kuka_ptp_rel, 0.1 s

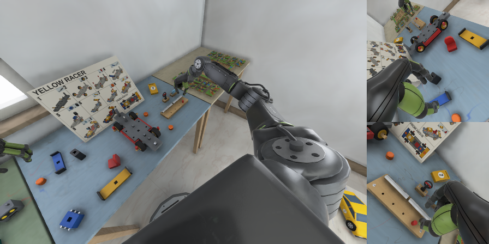R joints 58 48 -47 66 81 -63 -29, 611 -349 105, 2 1 -100, 83 56 2, 12, tips 15 28 124, 15 66 125, 6 43 74, -10 40 66, -22 39 59. L joints 81 63 -77 74 119 -80 -70, 502 356 180, 1 1 -100, -20 98 1, 45, tips 15 -17 124, 23 -77 126, 6 -77 125, -10 -40 66, -21 -39 60. Torso joints 361. Base. Camera 87 -40 583, 53 -33 -78, -53 -85 0

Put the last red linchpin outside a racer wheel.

R: PTP_REL {A1 -0.28, A2 -0.11, A3 0.30, A4 -1.20, A5 0.55, A6 0.21, A7 -1.73}
R: GRIP(12.7)
